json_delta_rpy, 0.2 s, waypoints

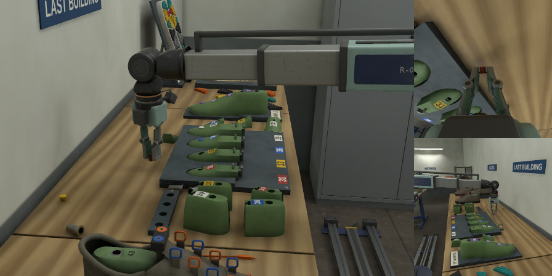R 790 -153 42, -3 -6 -100, 92 -40 0, 15. Camera 547 1041 517, 8 -94 -34, -100 -9 2

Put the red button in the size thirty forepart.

{"arm": {"position": {"x": 12.9, "y": -11.4, "z": 4.4}, "rotation": {"roll": -31.5, "pitch": 12.1, "yaw": -1.4}, "grip": 0.00}}
